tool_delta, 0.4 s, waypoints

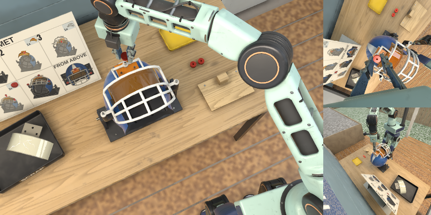R -110 902 458, 0 100 1, 96 0 -29, 24. Base. Camera 1976, 0 95 31, 100 0 0

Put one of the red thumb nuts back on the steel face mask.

R495497518501500500476 B500500500
